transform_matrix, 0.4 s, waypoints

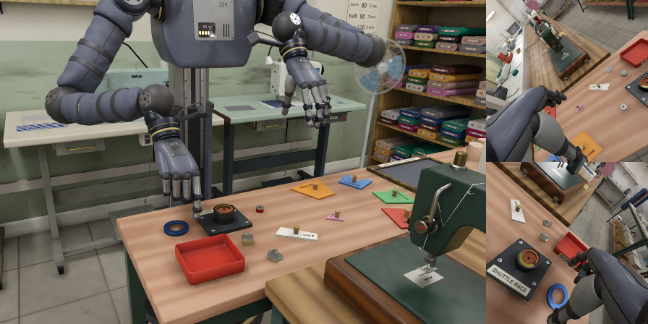R 512 -220 61, 0 0 -100, 99 10 0, 64, tips 15 -9 124, 15 98 125, 6 43 75, -10 40 66, -21 39 59. L 465 76 213, 0 0 -100, -100 0 0, 96, tips 15 12 123, 21 -106 124, 4 -106 125, -13 -107 122, -28 -104 102. Camera 1187 -439 434, -83 43 -36, 44 90 4
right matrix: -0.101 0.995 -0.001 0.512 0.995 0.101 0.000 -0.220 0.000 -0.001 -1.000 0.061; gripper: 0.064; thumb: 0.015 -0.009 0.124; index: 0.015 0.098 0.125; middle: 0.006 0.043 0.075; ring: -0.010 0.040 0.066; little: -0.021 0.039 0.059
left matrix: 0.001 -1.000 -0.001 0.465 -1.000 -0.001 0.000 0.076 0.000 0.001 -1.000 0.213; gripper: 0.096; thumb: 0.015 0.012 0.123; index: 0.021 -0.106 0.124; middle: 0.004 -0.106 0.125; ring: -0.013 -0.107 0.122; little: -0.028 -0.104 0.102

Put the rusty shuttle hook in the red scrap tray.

right matrix: -0.099 0.995 -0.001 0.514 0.995 0.099 0.002 -0.194 0.002 -0.001 -1.000 0.061; gripper: 0.035; thumb: 0.015 0.012 0.112; index: 0.016 0.075 0.108; middle: 0.006 0.043 0.074; ring: -0.010 0.041 0.066; little: -0.022 0.039 0.060
left matrix: 0.001 -1.000 0.000 0.465 -1.000 -0.001 0.000 0.076 0.000 0.000 -1.000 0.213
